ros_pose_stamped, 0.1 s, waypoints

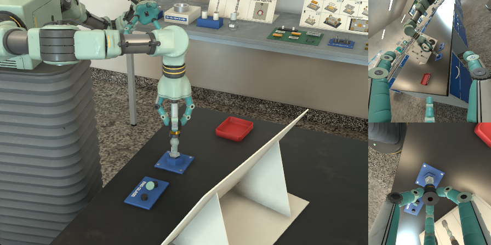R 586 -282 136, 0 0 -100, 95 -32 0, 29, tips 0 -21 146, 21 12 146, -19 12 146. L 415 154 265, 30 -94 -19, -93 -24 -27, 142, tips 0 82 147, 71 -41 147, -71 -41 147. Base. Camera 794 -1396 785, -14 86 -50, 99 16 0
right_pose: {position: {x: 0.5858, y: -0.2822, z: 0.1359}, orientation: {x: -0.814, y: -0.581, z: 0.000, w: 0.001}}
right_gripper: {position: 0.0292}
right_thumb: {thumb_x: 0.0000, thumb_y: -0.0215, thumb_z: 0.1464}
right_index: {index_x: 0.0206, index_y: 0.0120, index_z: 0.1460}
right_middle: {middle_x: -0.0192, middle_y: 0.0116, middle_z: 0.1457}
left_pose: {position: {x: 0.4150, y: 0.1536, z: 0.2651}, orientation: {x: 0.555, y: -0.537, z: 0.559, w: 0.302}}
left_gripper: {position: 0.1421}
left_thumb: {thumb_x: 0.0000, thumb_y: 0.0820, thumb_z: 0.1466}
left_index: {index_x: 0.0711, index_y: -0.0410, index_z: 0.1465}
left_middle: {middle_x: -0.0711, middle_y: -0.0410, middle_z: 0.1465}
base: {forward: 0.0000, left: 0.0000, turn_left: 0.000}

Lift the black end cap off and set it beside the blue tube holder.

right_pose: {position: {x: 0.5859, y: -0.2823, z: 0.1396}, orientation: {x: -0.814, y: -0.581, z: 0.000, w: 0.001}}
right_gripper: {position: 0.0151}
right_thumb: {thumb_x: 0.0000, thumb_y: -0.0125, thumb_z: 0.1424}
right_index: {index_x: 0.0096, index_y: 0.0040, index_z: 0.1410}
right_middle: {middle_x: -0.0092, middle_y: 0.0066, middle_z: 0.1417}
left_pose: {position: {x: 0.4151, y: 0.1536, z: 0.2651}, orientation: {x: 0.555, y: -0.537, z: 0.559, w: 0.301}}
base: {forward: 0.0000, left: 0.0003, turn_left: 0.000}
